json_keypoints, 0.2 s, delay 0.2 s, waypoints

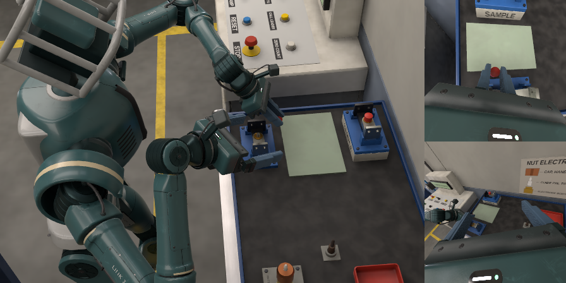R 410 -175 353, 79 46 -40, 50 -87 -1, 110. L 501 131 72, 60 -16 -79, -25 -97 1, 20. Base. Camera 334 -886 1173, -1 66 -75, 100 -6 -7
{"right": {"points": [315.2, -230.4, 401.1, 377.7, -118.6, 353.9, 442.9, -231.1, 353.0]}, "left": {"points": [429.8, 150.8, 166.5, 496.4, 111.9, 72.4, 506.6, 150.6, 72.1]}, "base": [0.0, 0.0, 0.000]}

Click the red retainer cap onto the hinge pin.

{"right": {"points": [315.3, -230.5, 401.1, 377.8, -118.8, 353.9, 443.0, -231.2, 353.0]}, "left": {"points": [372.8, 111.4, 188.7, 442.6, 81.1, 94.6, 448.5, 111.2, 94.4]}, "base": [0.2, -0.2, 0.000]}
